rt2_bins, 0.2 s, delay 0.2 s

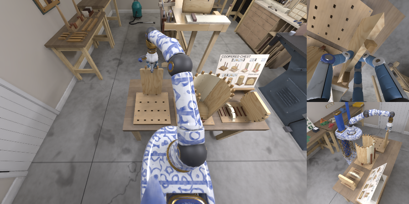R 649 163 318, 0 1 -100, 100 1 0, 5, tips 0 -19 146, 3 4 145, -7 4 144. Base. Head 0 58. Camera 9 151 861, 53 0 -85, 0 -100 0

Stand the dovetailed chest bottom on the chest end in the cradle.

0 128 128 133 128 128 128 218 128 128 128 128 128 128 128 128 128 128 128 128 128 128
